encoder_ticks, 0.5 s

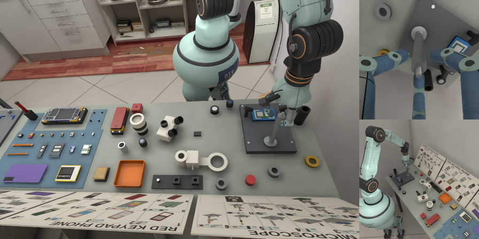R joints 25 25 106 3 45 -158, 434 -198 997, 0 0 -100, -66 75 0, 36, tips 0 -26 146, 23 13 147, -23 13 146. Torso joints 311. Base. Camera 549 -637 1514, -52 34 -79, 67 73 -13
2327,2330,3251,2085,2559,247,36,0,-26,146,23,13,147,-23,13,146,311,0,0,2048

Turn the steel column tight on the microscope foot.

2327,2330,3251,2085,2558,132,30,0,-21,146,18,10,147,-20,11,146,311,0,0,2048
